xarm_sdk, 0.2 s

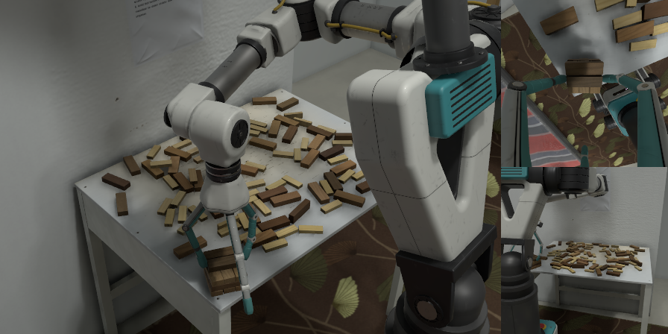R 373 105 56, -7 4 -100, -86 -50 4, 139, tips 0 -45 199, 38 22 200, -119 69 177. Base. Camera -222 681 881, 55 -59 -59, -73 -69 1
arm.set_servo_cartesian([372.8, 105.0, 55.6, 177.8, 3.7, -59.9])
arm.set_gripper_position(674)
arm.move_thumb(0.0, -44.8, 198.8)
arm.move_index(38.5, 22.4, 200.0)
arm.move_middle(-119.2, 69.3, 177.0)
base.move(0.0, 0.0, 0.0)

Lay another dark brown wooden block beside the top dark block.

arm.set_servo_cartesian([373.2, 104.8, 55.3, 177.8, 3.6, -59.9])
arm.set_gripper_position(715)
arm.move_thumb(0.0, -52.8, 200.3)
arm.move_index(45.5, 26.4, 200.0)
arm.move_middle(-119.0, 69.3, 177.1)
